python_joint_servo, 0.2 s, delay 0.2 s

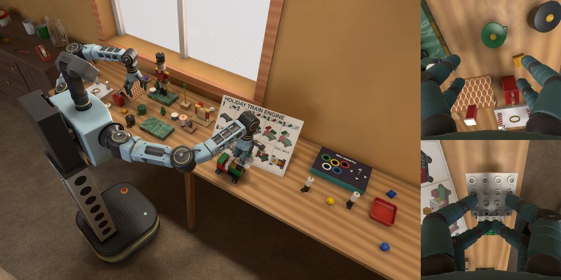R joints 88 67 -66 58 -103 109 -24, 479 -563 161, -1 0 -100, -98 -22 1, 34, tips 19 -24 131, 19 26 131, -19 6 126, -19 -6 126. L joints 112 55 -100 115 -76 92 -121, 420 199 152, 0 1 -100, -100 1 0, 78, tips 18 47 131, 19 -47 131, -19 -47 131, -19 46 131. Torso joints 562. Base. Camera -241 -1043 1163, 50 48 -73, 71 -70 3
right.servo_j([1.528, 1.174, -1.150, 1.010, -1.796, 1.895, -0.426])
right.gripper.move(0.034)
right.move_thumb(0.019, -0.024, 0.131)
right.move_index(0.019, 0.026, 0.131)
right.move_middle(-0.019, 0.006, 0.126)
right.move_ring(-0.019, -0.006, 0.126)
left.servo_j([1.956, 0.960, -1.740, 2.010, -1.319, 1.614, -2.117])
left.gripper.move(0.078)
left.move_thumb(0.018, 0.047, 0.131)
left.move_index(0.019, -0.047, 0.131)
left.move_middle(-0.019, -0.047, 0.131)
left.move_ring(-0.019, 0.046, 0.131)
torso.move(0.562)
base.move(0.000, 0.000, 0.000)

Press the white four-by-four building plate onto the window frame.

right.servo_j([1.528, 1.173, -1.150, 1.007, -1.796, 1.894, -0.428])
right.gripper.move(0.020)
right.move_thumb(0.019, -0.006, 0.124)
right.move_index(0.019, -0.003, 0.120)
right.move_middle(-0.019, 0.000, 0.122)
right.move_ring(-0.019, 0.000, 0.123)
left.servo_j([1.956, 0.958, -1.740, 2.009, -1.318, 1.614, -2.116])
base.move(0.000, 0.077, -0.027)
